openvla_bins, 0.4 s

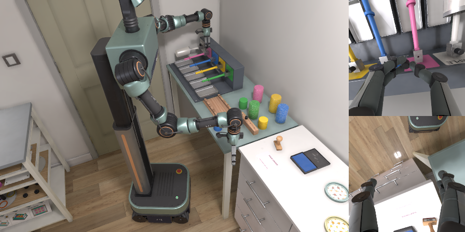R 298 182 1326, 10 74 66, 8 -67 74, 126, tips 0 -75 146, 12 74 147, -12 74 147. L 245 -539 1969, 9 76 65, -10 -64 76, 7, tips 0 13 145, 12 -10 147, -12 -12 146. Base. Camera 1976, -10 -74 -66

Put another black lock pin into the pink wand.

128 128 128 128 128 128 255 128 128 128 128 128 128 128 128 128 128 117 150 128 131 128 0 128 128 128 128 128 128 128 128 128 128 128 128
